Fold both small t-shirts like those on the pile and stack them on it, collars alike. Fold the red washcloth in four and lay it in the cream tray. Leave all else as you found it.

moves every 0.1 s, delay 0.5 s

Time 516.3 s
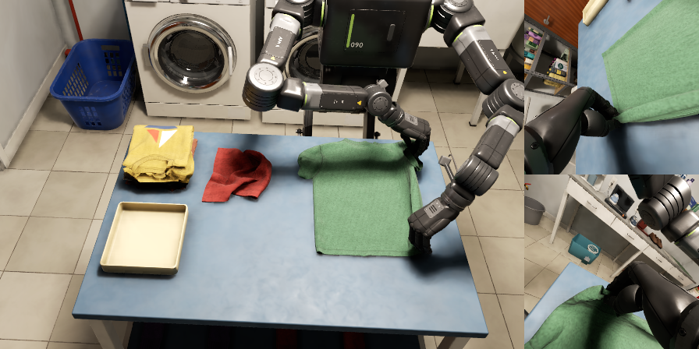C547 R617743504524597499596476485000t515538625i522551626m503549626r488547622l472549609e504690503 L607750426517598487597487522000t517460625i524446627m506450627r487453622l473451609e666697498

R475504502500500486500 L489500502499500489500
R476507502500500487500 L489501501499500489500i496516494
R477510502500500487500 L489503501499500489500
R478511501499500488500 L489504501499500490500
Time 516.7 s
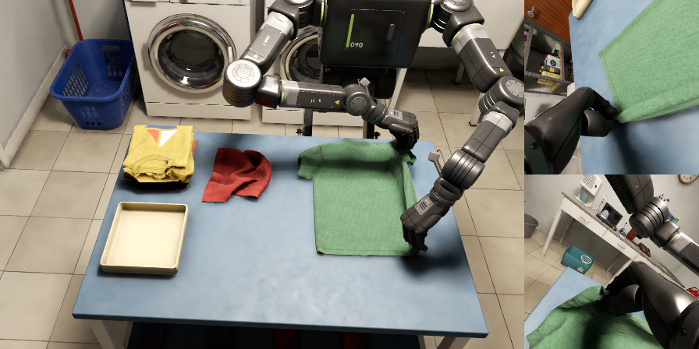C547 R609738505540591498590460486000t515538625i522551626m503549626r488547622l472549609e490693511 L603748426529595485594475521000t517460625i524446627m506450627r487453622l473451609e661694496

R478512501499500488500 L490504502499501490500
R480513502499500488500t507547471 L490505502499501490500
R481515502500500488500 L491506502498501489500
R483517502500500489500 L491508501498500489500
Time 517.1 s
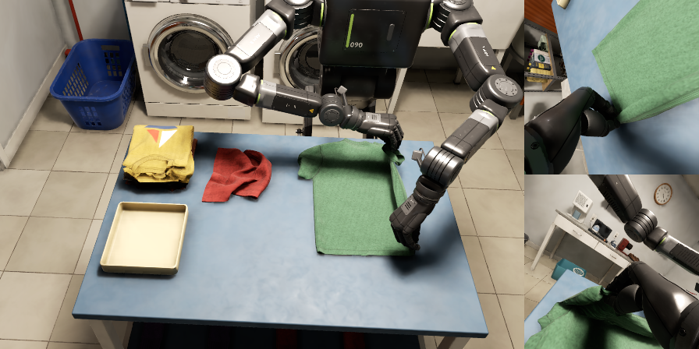C547 R600740505556583498582444486000t515538625i522552626m503549626r488547622l472549609e479693519 L599749426542589484590462522000t517460625i524447627m506450627r487453622l473451609e653692494

R485518502500499490500 L492508501499501490500
R488517502500499492500 L493508501499501492500
R491515502500500494500 L496507501499501494500
R495512502500500496500 L497505502499500496500
